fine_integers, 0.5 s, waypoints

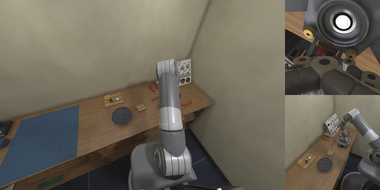R 465 -264 75, -51 1 -86, 47 -84 -29, 6, tips 0 -25 165, 30 -54 62, 0 4 173, -30 -55 58. Base. Camera 16 141 864, 64 -13 -75, -20 -98 0
46450,-26428,7543,-27627,-8193,7545,575,0,-2540,16510,3034,-5421,6156,0,365,17292,-3034,-5545,5836,0,0,0

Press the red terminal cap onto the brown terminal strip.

49538,-25985,13698,-27627,-8195,7546,759,0,-2637,16770,3034,-5354,6057,0,434,17363,-3034,-5432,5823,8,0,-6
